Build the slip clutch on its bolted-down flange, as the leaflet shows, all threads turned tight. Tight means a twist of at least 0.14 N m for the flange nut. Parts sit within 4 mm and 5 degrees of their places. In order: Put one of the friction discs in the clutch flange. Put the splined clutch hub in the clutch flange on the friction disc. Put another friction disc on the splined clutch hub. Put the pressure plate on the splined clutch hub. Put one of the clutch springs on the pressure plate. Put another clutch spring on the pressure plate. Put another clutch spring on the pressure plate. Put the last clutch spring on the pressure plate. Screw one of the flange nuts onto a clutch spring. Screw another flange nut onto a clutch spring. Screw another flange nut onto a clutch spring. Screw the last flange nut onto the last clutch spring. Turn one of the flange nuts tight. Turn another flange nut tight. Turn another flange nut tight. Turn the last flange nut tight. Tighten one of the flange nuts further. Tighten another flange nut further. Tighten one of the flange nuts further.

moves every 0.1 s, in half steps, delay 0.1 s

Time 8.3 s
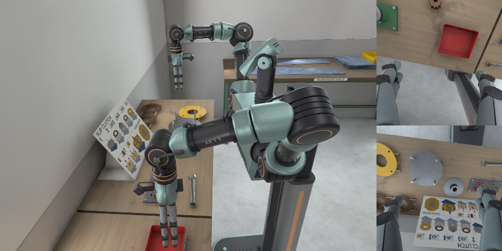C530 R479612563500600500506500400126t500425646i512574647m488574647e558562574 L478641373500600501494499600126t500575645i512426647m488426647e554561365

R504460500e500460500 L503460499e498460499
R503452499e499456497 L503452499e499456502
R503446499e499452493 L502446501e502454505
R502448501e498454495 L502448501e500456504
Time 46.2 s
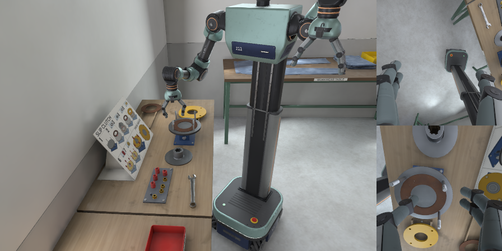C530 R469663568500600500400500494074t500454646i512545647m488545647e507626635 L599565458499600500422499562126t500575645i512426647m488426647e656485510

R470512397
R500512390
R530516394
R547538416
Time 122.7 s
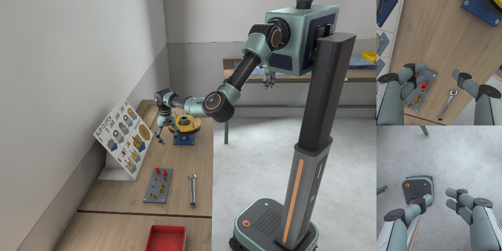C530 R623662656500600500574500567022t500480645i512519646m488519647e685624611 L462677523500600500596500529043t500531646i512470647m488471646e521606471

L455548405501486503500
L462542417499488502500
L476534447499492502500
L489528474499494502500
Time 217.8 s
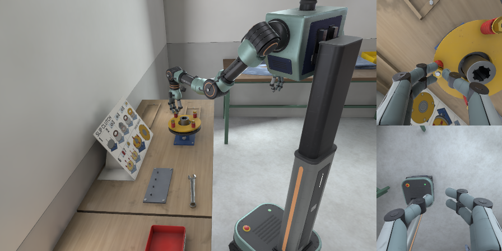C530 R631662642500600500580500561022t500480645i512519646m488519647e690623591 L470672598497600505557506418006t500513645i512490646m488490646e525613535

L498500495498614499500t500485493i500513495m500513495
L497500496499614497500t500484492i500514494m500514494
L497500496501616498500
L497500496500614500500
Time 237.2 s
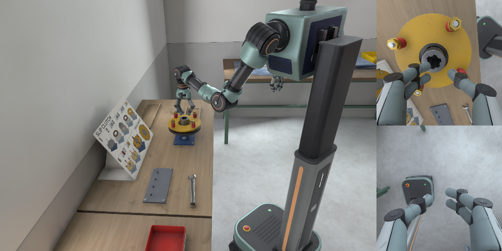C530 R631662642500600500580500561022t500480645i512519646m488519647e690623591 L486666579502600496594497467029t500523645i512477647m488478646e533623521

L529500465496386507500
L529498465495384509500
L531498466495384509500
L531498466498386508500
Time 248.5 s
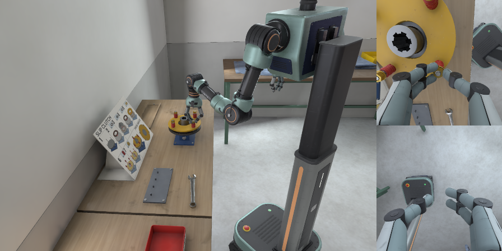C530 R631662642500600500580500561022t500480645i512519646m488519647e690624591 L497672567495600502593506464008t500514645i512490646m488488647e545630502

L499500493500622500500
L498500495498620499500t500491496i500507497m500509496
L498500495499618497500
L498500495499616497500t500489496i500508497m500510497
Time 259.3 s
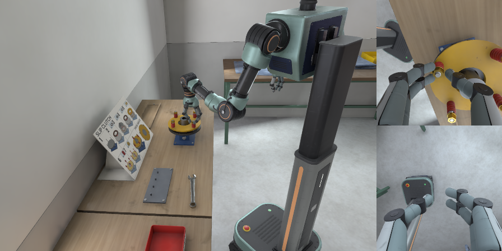C530 R631662642500600500580500561022t500480645i512519646m488519647e690624591 L495672567506600497406506532019t500520645i512483646m488484646e539628506

L501498494499386502500i500499500m500498500
L502496496499386502500t500499500
L504498497500390500500m500502500
L505498496500388500500
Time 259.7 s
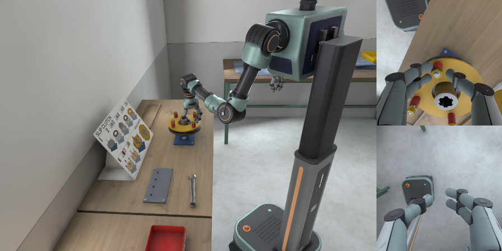C530 R631662642500600500580500561022t500480645i512519646m488519647e690624591 L495672566505600502412506453023t500520645i512481646m488479646e539628502

L503498495499384502500
L504498497499382502500
L505500498499382502500
L504498500501384503500
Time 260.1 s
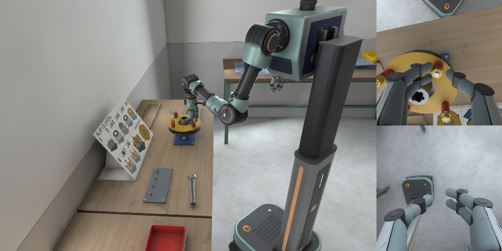C530 R631662642500600500580500561022t500480645i512519646m488519647e690624591 L496672566502600505477505403022t500520645i512481646m488480646e540629499

L504498500501382503500
L504498500500382500500
L503498499500382500500
L502498501499384502500
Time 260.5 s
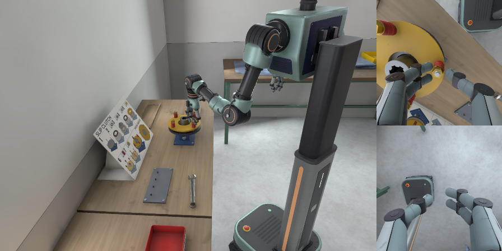C530 R631662642500600500580500561022t500480645i512519646m488519647e690624591 L496672566497600504560505420022t500520645i512481646m488480646e543630500

L504498502499384502500
L502498501501382503500
L502498501501384503500
L500498500500382500500
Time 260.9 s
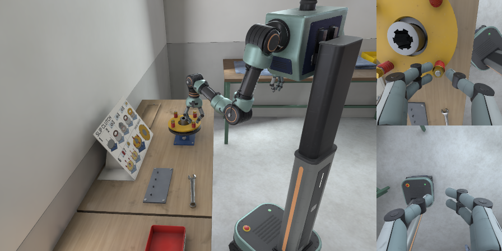C530 R631662642500600500580500561022t500480645i512519646m488519647e690624591 L497672567494600500600506492022t500520645i512481646m488480646e546630503

L499500502500384500500
L497500501499382502500
L497498501499384502500
L498498499499382502500
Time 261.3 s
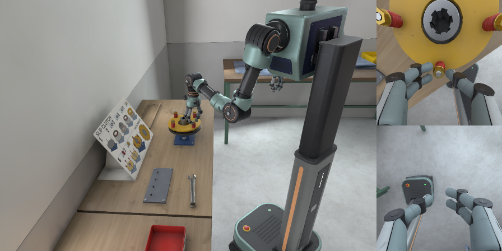C530 R631662642500600500580500561022t500480645i512519646m488519647e690624591 L496672567496600495571506570022t500520645i512481646m488480646e545630507

L498498499499384502500
L499498497502418501500
L499498497502462501500
hold
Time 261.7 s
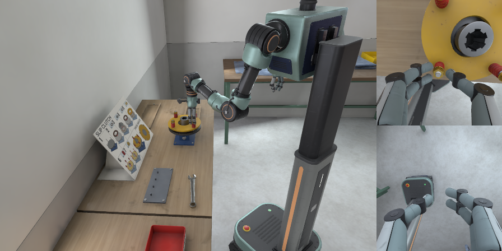C530 R631662642500600500580500561022t500480645i512519646m488519647e690624591 L496672567500600494510506599022t500520645i512481646m488480646e543629508

hold
L501498498500498500500t500499500i500501500
Lt500496500i500504500m500504500
hold
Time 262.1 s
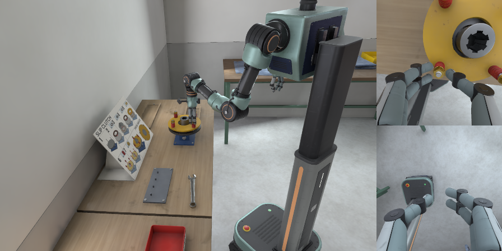C530 R631662642500600500580500561022t500480645i512519646m488519647e690623591 L496672567500600494508506599022t500520645i512481646m488480646e543629508

Lt500496500i500504500
L501498498500504500500t500496500i500504500m500504500
L501498498500510500500t500501500i500504500
L501500498500516500500t500501500i500504500m500504500
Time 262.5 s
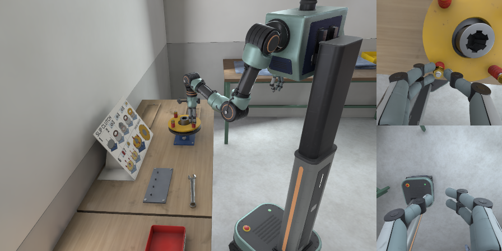C530 R631662642500600500580500561022t500480645i512519646m488519647e690624591 L496672567500600494510506599013t500516645i512486646m488485646e543629508

L502500496500524500500i500504500m500499500
L504498497500540500500i500504500
L503498499500560500500i500505500
L504500497501586498500i500501500
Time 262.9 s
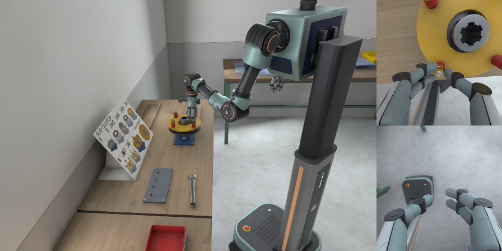C530 R631662642500600500580500561022t500480645i512519646m488519647e690624591 L496672567498600494533506594013t500517645i512489647m488485646e544629508

L504500497501604498500t500495498i500504498m500504499
L505500496501616498500t500491497i500506497m500507498
L505500496501618498500t500489496i500510496m500508498
L504498493501622498500t500489496i500510496m500507498
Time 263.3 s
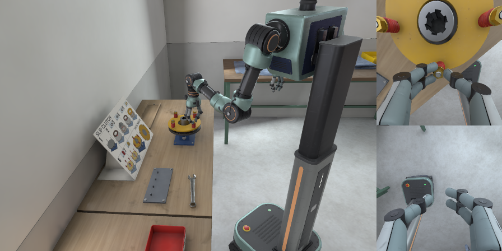C530 R631662642500600500580500561022t500480645i512519646m488519647e690624591 L496672567495600497589506545008t500514644i512490646m488488645e545630506

L502500492501622498500t500489495i500511495m500508497
L502500492500622500500t500487494i500512494m500510496
L500500491500620500500t500486493i500513494m500511495
L499500493501620498500
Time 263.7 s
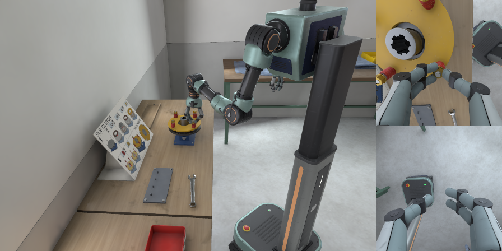C530 R631662642500600500580500561022t500480645i512519646m488519647e690623591 L497672567494600502592506460007t500513644i512490646m488488646e546630502

L499500493499622497500t500485493i500514494m500512495
L497500492498622499500
L496500494498620499500
L496500494499616497500
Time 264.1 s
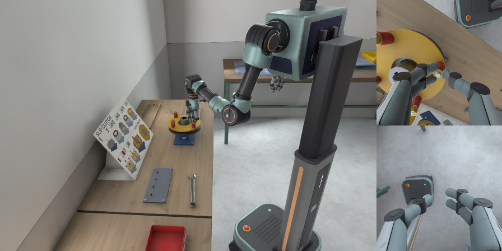C530 R631662642500600500580500561022t500480645i512519646m488519647e690623591 L496672566498600506527506404007t500513644i512490646m488488645e543630499

L496500495499618497500
L496500495500616500500
L496500495500614500500
L496500498500616500500
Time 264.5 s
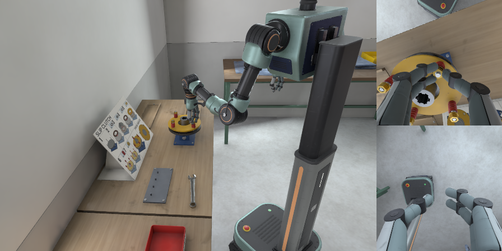C530 R631662642500600500580500561022t500480645i512519646m488519647e690623591 L496672566504600506445507417006t500513644i512490646m488488646e540629499

L496500498498614499500
L496500498500598500500
L498500499500566500500
L499498497499538502500
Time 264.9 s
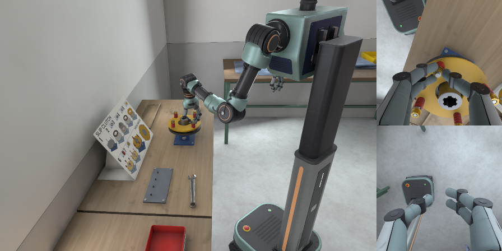C530 R632662642500600500580500561022t500480645i512519646m488519647e690624591 L496673567507600502403507476006t500513644i512490646m488488646e538628502

hold
Lt500488495i500513495m500511496
Lt500486494i500515494m500512495
L499500497502500501500t500487494i500514494m500511495
Lt500493497i500507497m500505498
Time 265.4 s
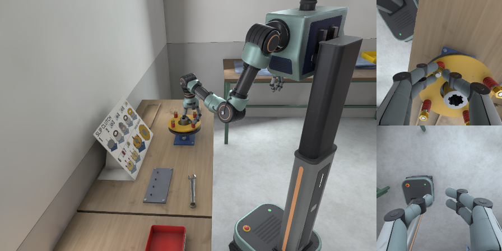C530 R631662642500600500580500561022t500480645i512519646m488519647e690624591 L496672567506600500401506486006t500513644i512490646m488488646e538628503

L499500497500502500500t500500499i500499500m500499500
L499498497t500502500i500498500m500498500
Lt500503500i500497500m500497500
L499492497502498501500t500504500i500496500m500497500
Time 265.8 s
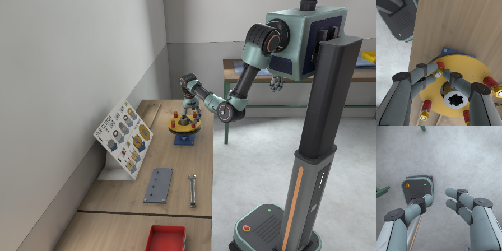C530 R632662642500600500580500561022t500480645i512519646m488519647e690624591 L495673567507600500401507487009t500514644i512489647m488487646e538628503

L500484496t500507501i500489500m500492500
L502478496499482502500t500506501i500488500m500491500
L501476498496456500500t500505501i500492500
L497478501496430500500i500497500m500497501
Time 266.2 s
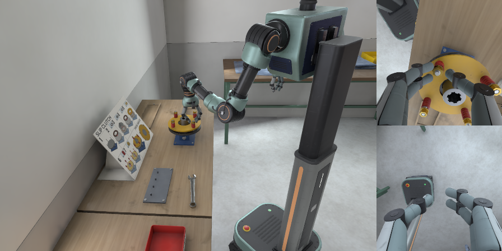C530 R631662642500600500580500561022t500480645i512519646m488519647e690623591 L495670566506600501402506482023t500520645i512480647m488480646e538628503

L493480501496414500500
L487486500493404501500t500501500
L479492501492392503500m500501500
L472498501492386503500
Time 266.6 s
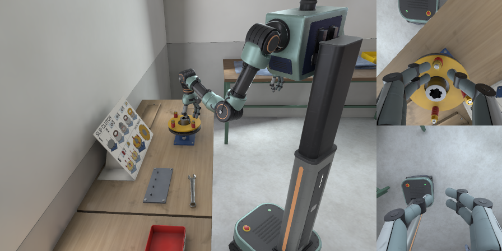C530 R631662642500600500580500561022t500480645i512519646m488519647e690624591 L494666567506600500429504429029t500523645i512477647m488477647e536627504

L470498502492384503500
L471498503492382503500
L471498503493382505500
L472500501493384505500
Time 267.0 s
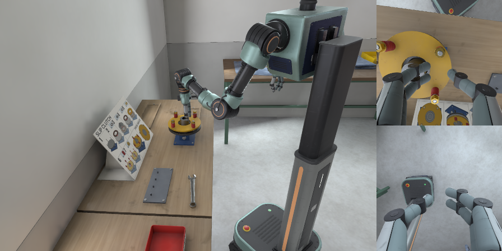C530 R631662642500600500580500561022t500480645i512519646m488519647e690624591 L487666568505600499506498400029t500523645i512477647m488477647e531625506

L472498501493384505500
L472498501495384506500
L470498502494384508500
L470498502494382508500
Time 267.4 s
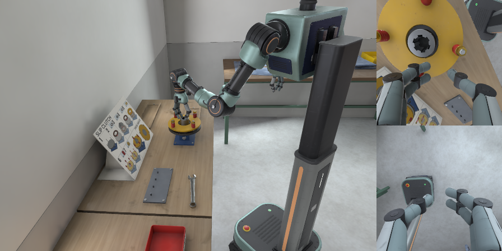C530 R631662642500600500580500561022t500480645i512519646m488519647e690623591 L481666568504600497579495439029t500523645i512477647m488477647e528623509

L471498503496384507500
L472498501496384507500
L472498501495384509500
L472498501495384509500
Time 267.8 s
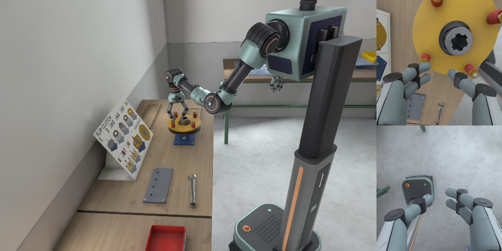C530 R631662642500600500580500561022t500480645i512519646m488519647e690623591 L474666569502600496598498521029t500523645i512477647m488477647e524621512

L472498501497386510500
L477502502497392510500
L483508503498406508500
L493516501499418506500
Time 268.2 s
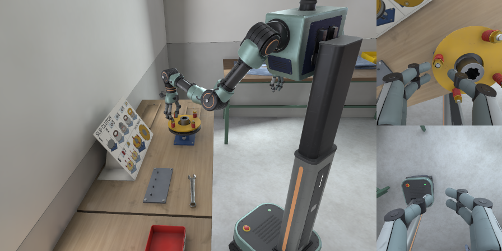C530 R631662642500600500580500561022t500480645i512519646m488519647e690623591 L468666570501600494551505586029t500523645i512477647m488477647e521619515

L498524499499420506500
L501524498500438504500
hold
hold
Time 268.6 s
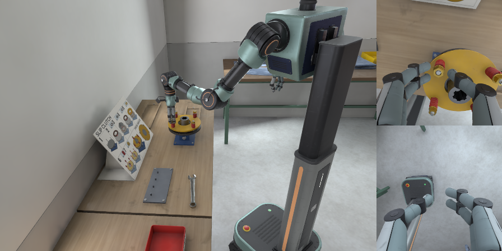C530 R631662642500600500580500561022t500480645i512519646m488519647e690623591 L467671570501600494498506600029t500523645i512477647m488477647e521618516

L502498496500500500500
hold
Li500501500m500501500
Lt500496500i500505500m500505500
L498498499500498500500
Lt500496500i500505500m500505500
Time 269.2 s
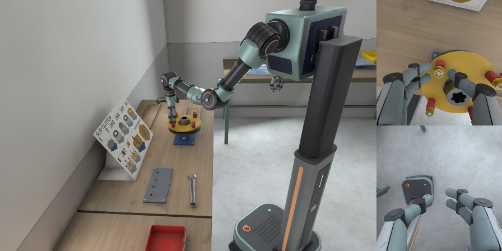C530 R631662642500600500580500561022t500480645i512519646m488519647e690623591 L467672570501600494495506600027t500523645i512478647m488478647e521618516

L501496498500502500500t500496500i500505500m500505500
Lt500496500i500505500m500505500
Lt500496500i500505500m500505500
Lt500496500i500505500m500506500
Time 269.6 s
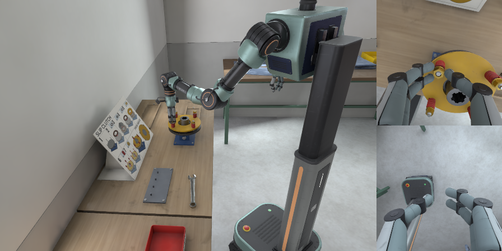C530 R631662642500600500580500561022t500480645i512519646m488519647e690623591 L467671570501600494496507600016t500517645i512484647m488484647e521618516

Lt500501500i500505500m500506500
Li500505500m500503500
Li500506500m500500499
Li500506499
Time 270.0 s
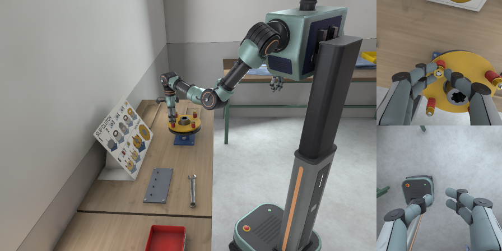C530 R631662642500600500580500561022t500480645i512519646m488519647e690623591 L467671570501600493496507600011t500517646i512489647m488489647e521618516

L500500500t500498500i500502499m500503499
Lt500494498i500504498m500507498
L502500501502506501500
L503500499502514501500i500504498
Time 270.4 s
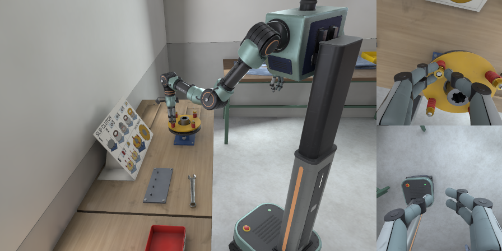C530 R631662642500600500580500561022t500480645i512519646m488519647e690623591 L467671570501600494496507600009t500516645i512490647m488489647e521618516

L503500499500532500500i500505498
L503500499500552500500
L503500499500576500500t500495498i500506498m500506498
L505500498501598498500t500494498m500507498
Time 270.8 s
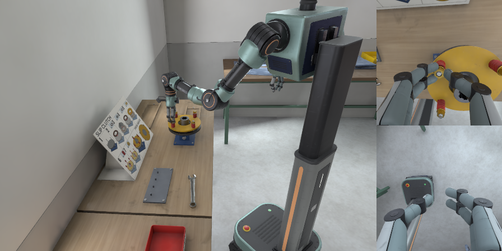C530 R631662642500600500580500561022t500480645i512519646m488519647e690624591 L467671570499600494525506597008t500516645i512491647m488490647e522619515

L505500498501612498500t500493497i500507497m500508497
L505500496501614498500
L505500496501614498500t500491497i500508497m500509497
L505500494501614498500
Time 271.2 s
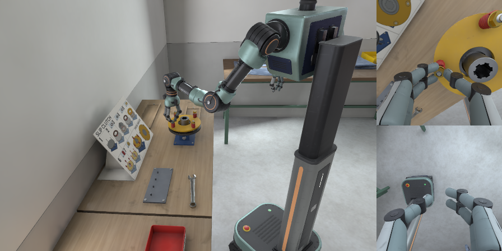C530 R631662642500600500580500561022t500480645i512519646m488519647e690624591 L467671570495600497587506549007t500515645i512491646m488490647e523620513

L505500494501616498500t500490496i500509496m500510496
L504500493500616500500t500489496i500510496m500511496
L504500493498616499500
L502500492499616497500t500488495i500512495m500511496
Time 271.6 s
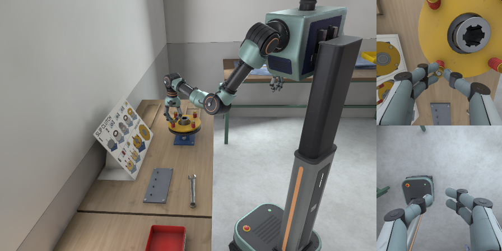C530 R631662642500600500580500561022t500480645i512519646m488519647e690623591 L468671570494600502594507467006t500514645i512491646m488492647e524621509

L502500492499614497500t500486494m500512495
L500500491499616497500i500513494m500513494
L500502491499618497500t500485493i500514494m500514494
L499502493499614497500
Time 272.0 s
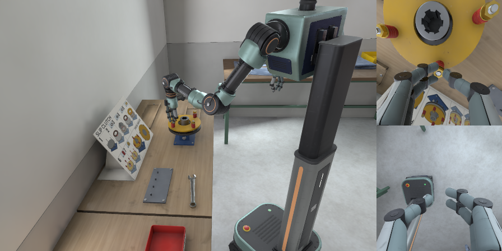C530 R631662642500600500580500561022t500480645i512519646m488519647e690623591 L467671569498600506537506407005t500514645i512491647m488491647e522621507

L499500493498614499500t500484492i500515493m500515493
L497500492498614499500
L496502494499614497500
L496500494498614499500
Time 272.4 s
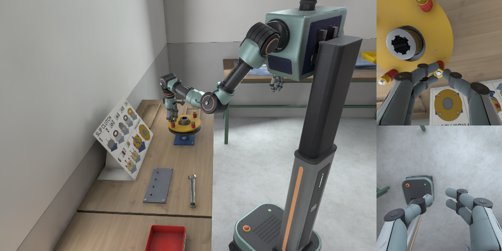C530 R631662642500600500580500561022t500480645i512519646m488519647e690623591 L467671569503600506456506411005t500513645i512491647m488491647e520619507

L498500495498616499500
L497500496498616499500
L497500496498614499500
L497500496500616500500
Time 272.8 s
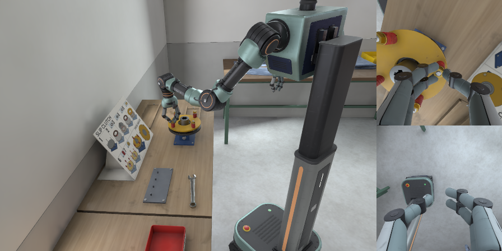C530 R631662642500600500580500561022t500480645i512519646m488519647e690623591 L467671570507600502404507474005t500513645i512491647m488491647e519618511

L499500497500616500500
L499500497500614500500
L499500497499586502500
L499500497499544502500
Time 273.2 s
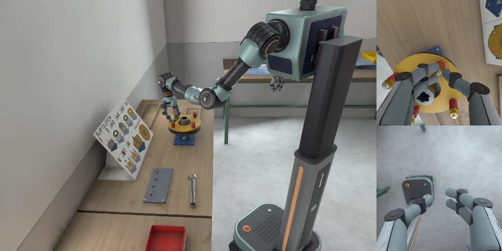C530 R632662642500600500580500561022t500480645i512519646m488519647e690623591 L467672570506600497415507552005t500514645i512491647m488491647e519617514

hold
hold
Lt500485493i500514494m500514494
L497500496502498501500t500493497i500507497m500507497
L497500496502496501500t500501500i500499500m500499500
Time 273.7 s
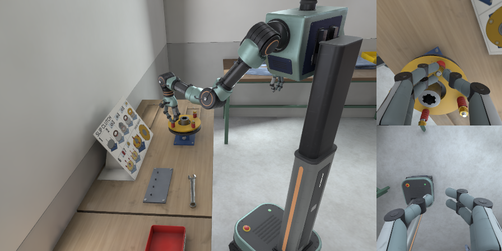C530 R632662642500600500580500561022t500480645i512519646m488519647e690623591 L467672570505600496421507561005t500514645i512491647m488491647e519617515

L497500496499492502500t500502500i500498500m500498500
L497500496499488502500t500503500i500497500m500497500
L498500495500472500500t500504500i500496500m500496500
L500500496500452500500t500506500i500490500m500490500
